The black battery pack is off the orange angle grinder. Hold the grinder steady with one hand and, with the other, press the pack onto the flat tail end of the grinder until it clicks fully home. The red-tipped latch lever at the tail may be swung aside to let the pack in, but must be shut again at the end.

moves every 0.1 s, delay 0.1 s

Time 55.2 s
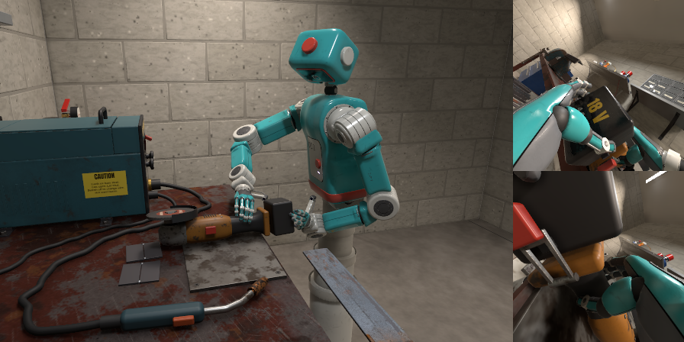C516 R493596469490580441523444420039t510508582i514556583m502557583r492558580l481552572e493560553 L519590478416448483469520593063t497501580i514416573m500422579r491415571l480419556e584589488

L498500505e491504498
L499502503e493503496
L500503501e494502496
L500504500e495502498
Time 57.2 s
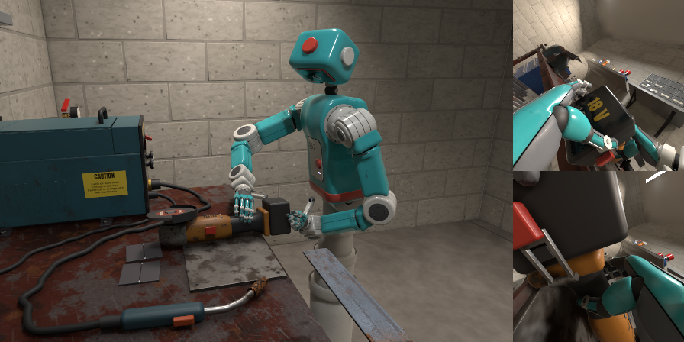C516 R493596469490580441523444420039t510508582i514556583m502557583r492558580l481552572e493560553 L518591478415448487474519595063t499501580i514416573m499422579r491415571l480419557e582590482

hold
hold
Rt505538483m501486497r500494500l499499500
Rt504531490i499483497m501490498r500495500 L504500501t503483502m503515503l500501501
Rt501511499i500494500m500496500r500498500l499500500 Lt501494501m501506502
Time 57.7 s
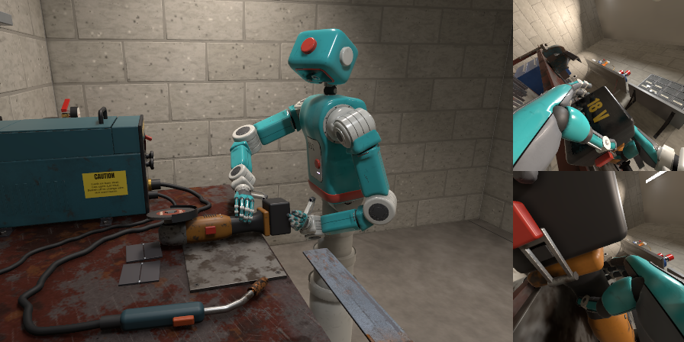C516 R493596469490580441523444420039t511508582i514556583m503557583r492558580l481551572e493560553 L518590478416448487474519595063t498501580i514416573m499422579r491415571l480419557e583590482

Rt500499500i500501500m499501500r500501500l500501500 Lt500502500i500499499m500499499r500499499l500499499
Rt500497499i500503500m499503500r500503500l501502500 Lt500504499i500497498m500498498r500497497l499497496
Rt500496499i500505500m500505500r500505500l501506500 Lt501506498i500497498m500496496
Rt500484498i500513499m500512500r500511500l500512498 Lt500504498i500499499r500499499
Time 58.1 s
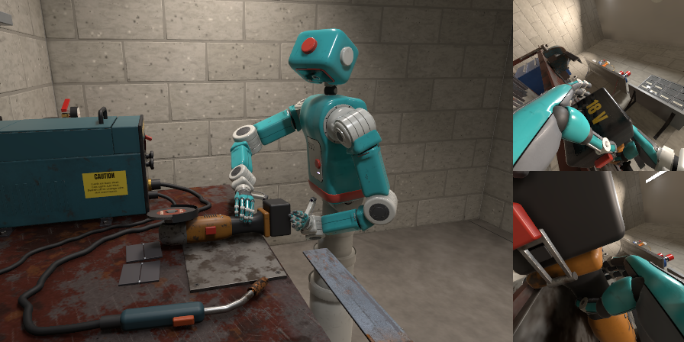C516 R493596469490580441523444420044t511505582i514559583m502560583r492560580l481553572e493560553 L519590478416447487474519595063t498504579i514414571m499419578r491413569l480418556e583590482

Rt500488499i500510499m500509499r500509500l500510498 L500500501t502505498i500502501m500495495r501502502l500500499
Rt500494500i500503500m500503499r500502500 Lt507510497m502496497r501502502
Rt500501501i500497501m500497500l500503499 Lt509512496i500501501m502498498l500500501
Rm500497500 Lt508511496m502500499
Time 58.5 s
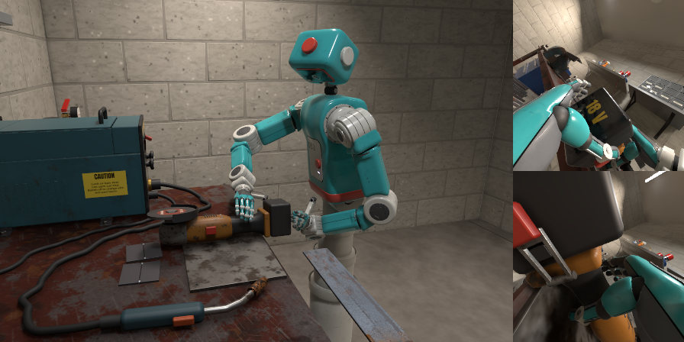C516 R493596469490580441523444420063t510493581i514568582m502568583r492568581l482564570e493560553 L519590478416448487473519594063t502512577i514415572m500414573r491414570l480419557e583590482

Rt499502501i500498500 Lt505507497m502501500
Lt503504497
hold
Rt500501500
